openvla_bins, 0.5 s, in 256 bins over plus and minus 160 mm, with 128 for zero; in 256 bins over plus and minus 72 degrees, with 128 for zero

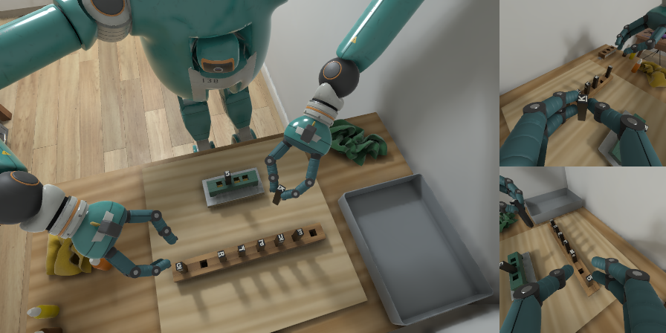R -154 151 499, 73 46 50, -24 87 -44, 26, tips 0 -22 146, 12 21 146, -12 21 146. L 62 44 549, -44 89 15, -86 -46 21, 9, tips 0 13 145, 12 -13 146, -12 -13 146. Base. Camera 1551, 3 -45 -89

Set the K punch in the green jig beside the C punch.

128 128 128 128 128 128 53 128 128 128 128 128 128 128 128 128 61 96 142 126 154 178 0 128 128 128 128 128 128 128 128 128 128 128 128
